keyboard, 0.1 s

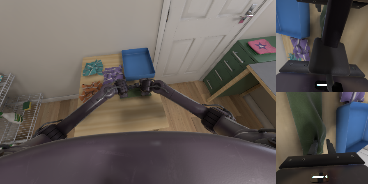R 29 710 435, -11 87 49, -13 -50 86, 30. L -98 671 396, -6 88 47, 13 47 -87, 16. Base. Camera 1509, 0 87 49, 100 0 0

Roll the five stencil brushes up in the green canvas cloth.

R> d1 r3 s1 k1 L> a1 s1 q1 z40
